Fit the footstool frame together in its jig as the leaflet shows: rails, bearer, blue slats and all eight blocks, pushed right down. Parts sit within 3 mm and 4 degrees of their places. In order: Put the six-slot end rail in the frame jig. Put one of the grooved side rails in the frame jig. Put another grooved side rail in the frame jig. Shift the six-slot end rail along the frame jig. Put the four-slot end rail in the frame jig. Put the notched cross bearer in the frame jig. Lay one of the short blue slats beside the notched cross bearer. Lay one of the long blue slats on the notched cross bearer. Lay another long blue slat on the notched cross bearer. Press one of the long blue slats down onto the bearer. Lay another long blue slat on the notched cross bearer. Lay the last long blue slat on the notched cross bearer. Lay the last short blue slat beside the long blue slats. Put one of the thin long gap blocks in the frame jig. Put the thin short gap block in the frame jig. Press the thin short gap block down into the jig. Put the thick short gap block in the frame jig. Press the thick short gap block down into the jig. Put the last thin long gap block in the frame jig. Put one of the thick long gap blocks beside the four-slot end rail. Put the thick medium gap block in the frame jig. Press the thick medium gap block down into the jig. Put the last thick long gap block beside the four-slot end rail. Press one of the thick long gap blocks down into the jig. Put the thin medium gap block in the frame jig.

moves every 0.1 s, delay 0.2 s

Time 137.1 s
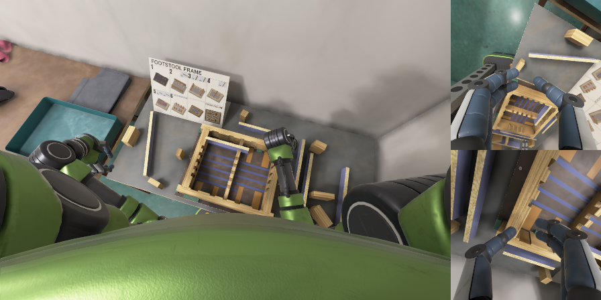C569 R564713324497600500403497478031t500476645i512523646m488523647e559654235 L396667302500600500495500600024t500521646i512480646m488480646e457654239 E500569

R561515475499530498500
R546518481499523498500
R530519487500515498500
R516515493500508498500
hold
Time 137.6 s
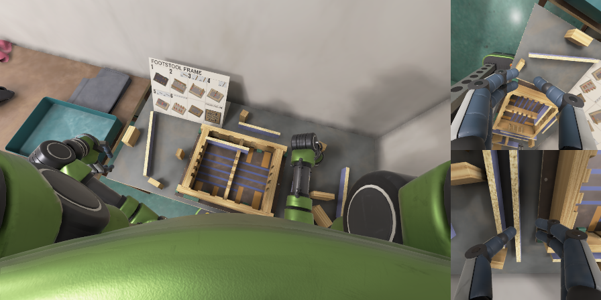C569 R589717315498600500402498521031t500476645i512523646m488523647e554654234 L396667302500600500495500600024t500521646i512480646m488480646e457654239 E500569

hold
hold
hold
R500504500
R500510500
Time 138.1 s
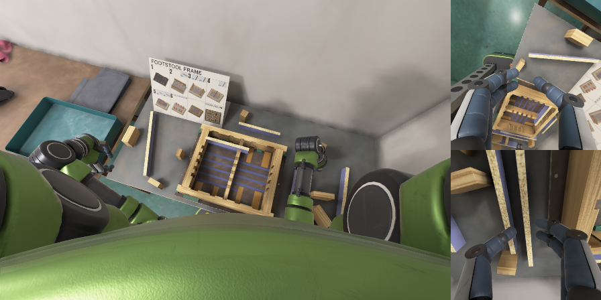C569 R593721313500600500404500528031t500476645i512523646m488523647e553654235 L396667302500600500495500600024t500521646i512480646m488480646e457654239 E500569

R500521500
R500531500
R501538500
R501539500t500504500i500497500m500496500
R500533499i500496500m500495500
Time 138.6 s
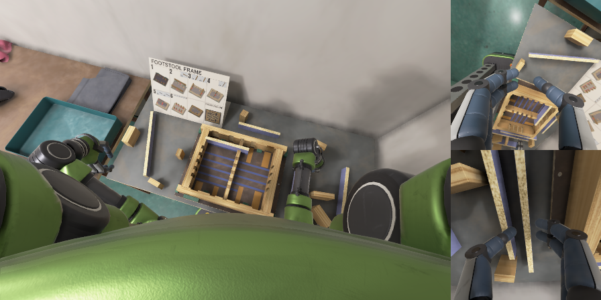C569 R593728313500600500404500528031t500476645i512523646m488523647e554654237 L396667302500600500495500600024t500521646i512480646m488480646e457654239 E500569

R500524499t500505500
R500514499t500505500i500496500m500495500
R500506499t500505500i500496500m500495500
Rt500505500i500496500m500495500
Rt500505500i500496500m500495500
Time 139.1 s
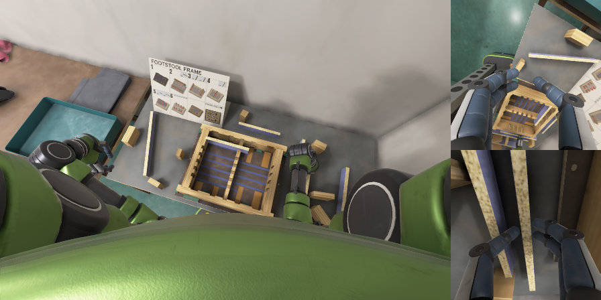C569 R593739313500600500404500528019t500482645i512519646m488518647e555654240 L396667302500600500495500600024t500521646i512480646m488480646e457654239 E500569

Rt500505500i500496500m500499500
Rt500499500i500496500
Rt500505498i500497499m500495498
Rt500514493i500490496m500487495
Rt500523488i500484493m500481492
Rt500523488i500483493m500481492
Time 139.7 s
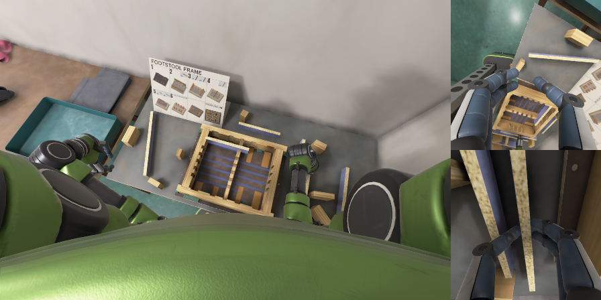C569 R593739313500600500404500528014t500484646i512515647m488516647e555654240 L396667302500600500495500600024t500521646i512480646m488480646e457654239 E500569

hold
Ri500483492m500480491
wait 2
R500491499
R500480499
R500461499
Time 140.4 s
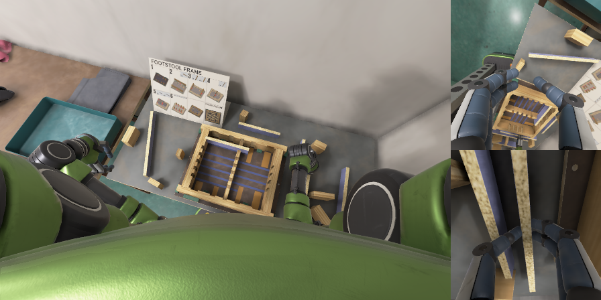C569 R593739313500600500404500528010t500487644i512514646m488514646e555654240 L396667302500600500495500600024t500521646i512480646m488480646e457654239 E500569

R499444500
R495431500499498500500
R488429501499493499500
R471442505499483498500
R454460508499473497500
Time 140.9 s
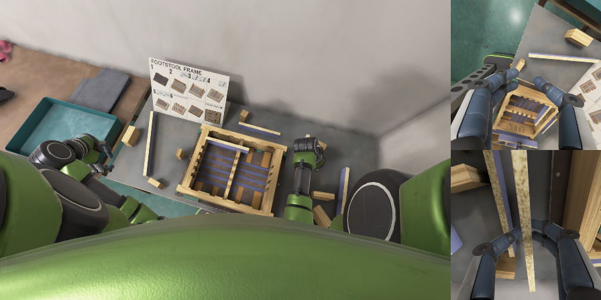C569 R593721313500600500404500527010t500487644i512514646m488514646e554654236 L396667302500600500495500600024t500521646i512480646m488480646e457654239 E500569

R440477511499466496500
R434487512499463496500
R432494512500461496500
R431497512500460496500
R431499512501460496500
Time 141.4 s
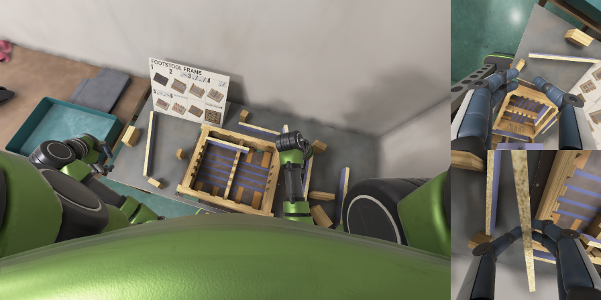C569 R576708317505600500400505493010t500487644i512514646m488514646e558653230 L396667302500600500495500600024t500521646i512480646m488480646e457654239 E500569

R431500512502460497500
R431501512502460497500
R431501512502460497500
R431502512503460497500t500521490i500482492
R431504512503460498500
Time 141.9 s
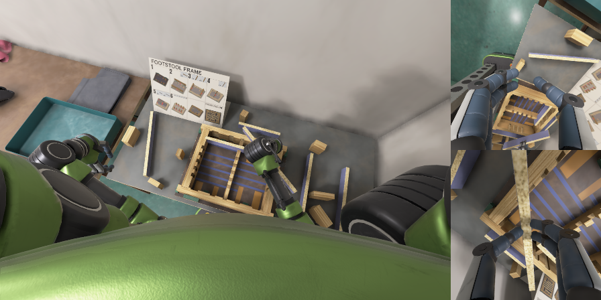C569 R546707322511599506422512439010t500487644i512514646m488514646e565653231 L396667302500600500495500600024t500521646i512480646m488480646e457654239 E500569

R434509511504461499500
R439514510503464499500
R455519507503474500500
R472521504502484500500
R487517501501492501500
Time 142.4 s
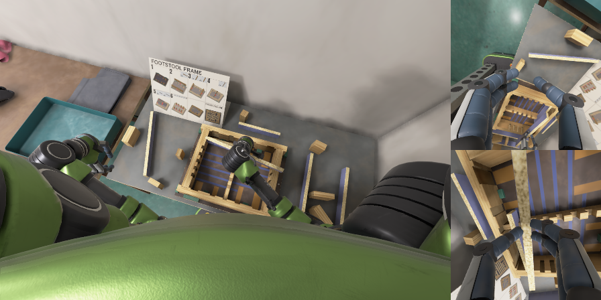C569 R523710326510598515460517410010t500487644i512514646m488514646e567654238 L396667302500600500495500600024t500521646i512480646m488480646e457654239 E500569

hold
hold
hold
hold
R501501499
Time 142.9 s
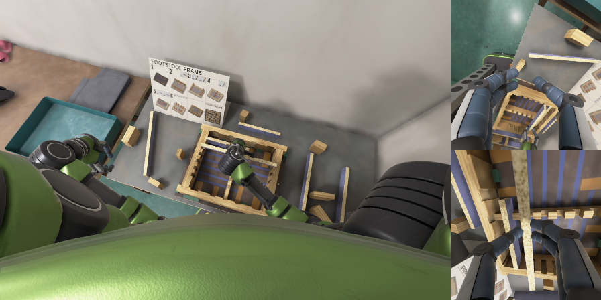C569 R515716327508598517473519405010t500487644i512514646m488514646e566654240 L396667302500600500495500600024t500521646i512480646m488480646e457654239 E500569

R501504498500499500500
R501506498
R500508498
hold
R499503499
R498501500
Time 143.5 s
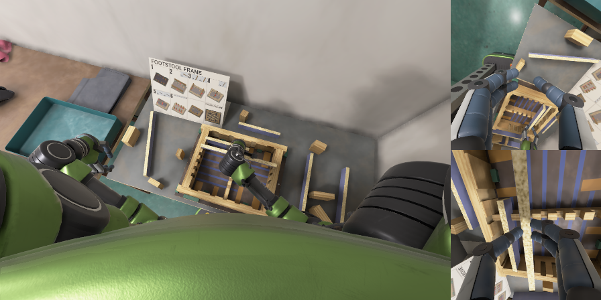C569 R515717327507598517474519405010t500487644i512514646m488514646e566654239 L396667302500600500495500600024t500521646i512480646m488480646e457654239 E500569

R497500500500500501500
R498502500500500502500
R500503499501500503500
hold
R500502498t500520490i500482491
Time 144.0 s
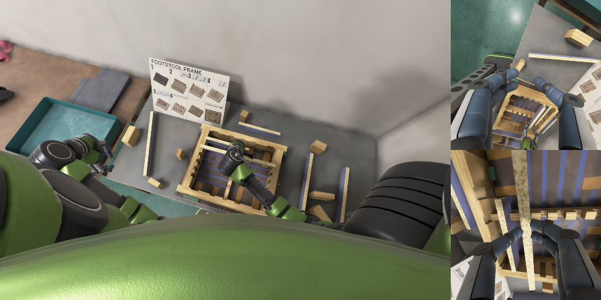C569 R515719327507598517474518405010t500487644i512514646m488514646e566654240 L396667302500600500495500600024t500521646i512480646m488480646e457654239 E500569

R500500496
R500500495499500501500
R501499498494500502500
R503500502487500504500
R504501507482500505500
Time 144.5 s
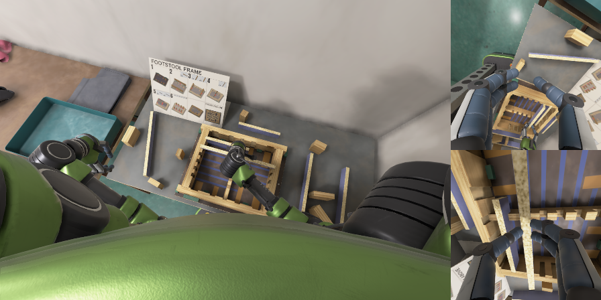C569 R515720327505598518474518405010t500487644i512514646m488514646e567654239 L396667302500600500495500600024t500521646i512480646m488480646e457654239 E500569

R504501509481500506500
R503501507485500505500
R502500504
hold
hold
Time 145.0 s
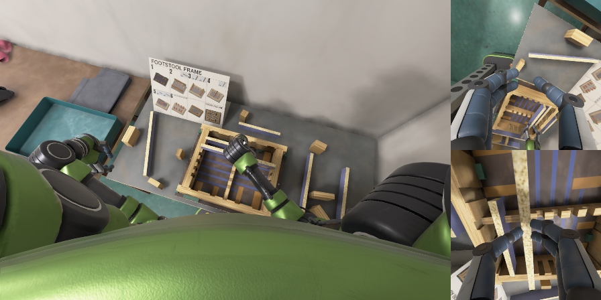C569 R516720329499600498473498404010t500487644i512514646m488514646e561655243 L396667302500600500495500600024t500521646i512480646m488480646e457654239 E500569

hold
hold
R501506500499500500500
R501512500498500501500t500519491i500481491
R501513499
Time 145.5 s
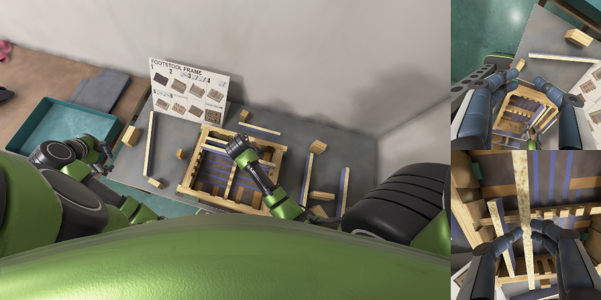C569 R516720329498600495473494404010t500487644i512514646m488514646e560655244 L396667302500600500495500600024t500521646i512480646m488480646e457654239 E500569

R500510498
R500505500
R501503501
R501502500
R500502499
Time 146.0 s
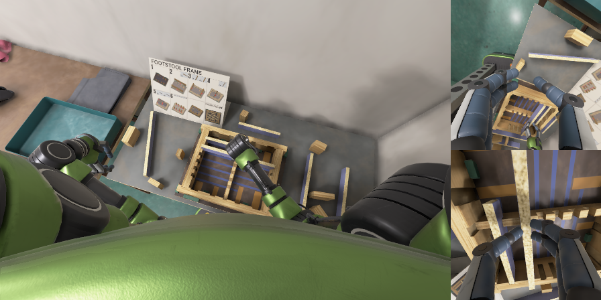C569 R516725329497600493473492404010t500487644i512514646m488514646e560655245 L396667302500600500495500600024t500521646i512480646m488480646e457654239 E500569

R500507498
R500512498
R500513499
R500510499
R500506499
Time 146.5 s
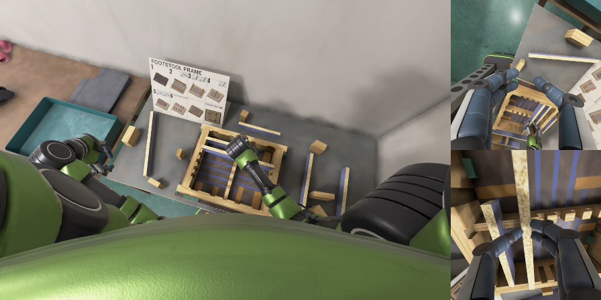C569 R516727329497600493473492404010t500487644i512514646m488514646e559655245 L396667302500600500495500600024t500521646i512480646m488480646e457654239 E500569

Rt500515494i500486494m500484494
Rt500505498i500495498m500495498
Rt500499500i500501500m500501500
Rt500498500i500502500m500502500
Rt500497500i500503500m500503500
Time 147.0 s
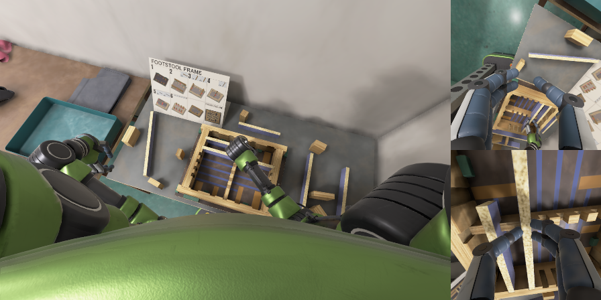C569 R516730330497600493473492404011t500487644i512515646m488514647e559655246 L396667302500600500495500600024t500521646i512480646m488480646e457654239 E500569

hold
hold
Rt500498500m500501500
Rt500498501m500501500
Rt500498501
Rt500498501
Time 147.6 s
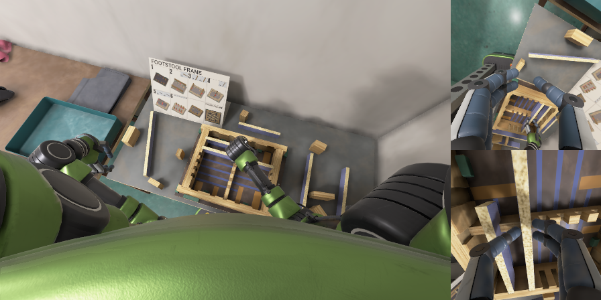C569 R516730329497600493473492404018t500483644i512518646m488518647e559655246 L396667302500600500495500600024t500521646i512480646m488480646e457654239 E500569

Ri500501501
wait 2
R501490499
R502480499500501500500t500496500i500503500m500503500
R509464496500505500500
R519454491499510499500m500504500
R537458483499519497500t500498500i500502500
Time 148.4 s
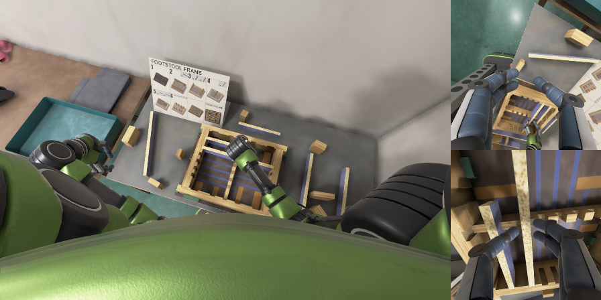C569 R516727329497600493473492404025t500479645i512521647m488520647e559655245 L396667302500600500495500600024t500521646i512480646m488480646e457654239 E500569

R553471476499528495500
R565484471498534494500t500499500
R570492469498537493500
R572496468497538493500
R572499468496538493500
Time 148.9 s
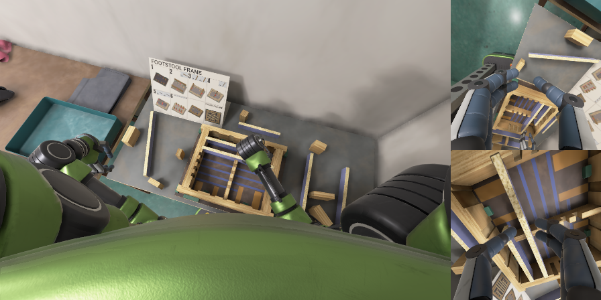C569 R530714323498600493448493415030t500476646i512523647m488523647e564654237 L396667302500600500495500600024t500521646i512480646m488480646e457654239 E500569

R572500468495539493500
R572500469495539494500
R572501469494539494500
R572501468494538495500
R572503468493538495500
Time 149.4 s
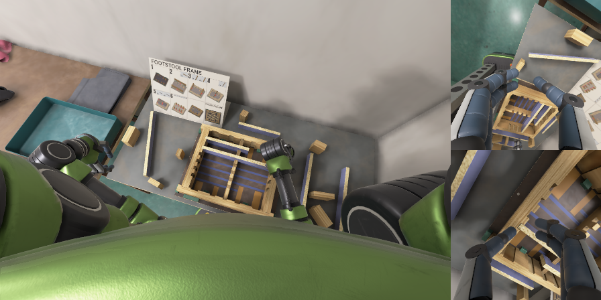C569 R562713311501599487410495457030t500476646i512523647m488523647e562652226 L396667302500600500495500600024t500521646i512480646m488480646e457654239 E500569

R572505468493538496500
R571510470493537497500
R566515471494534497500
R551519478495526498500
R534521484496518498500
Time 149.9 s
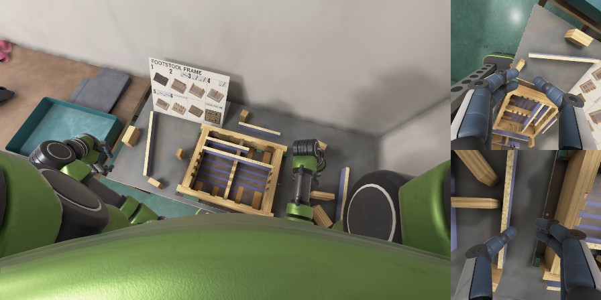C569 R590715299496598479400497508030t500476646i512523647m488523647e553652228 L396667302500600500495500600024t500521646i512480646m488480646e457654239 E500569

R518516491
hold
R503503498
hold
hold
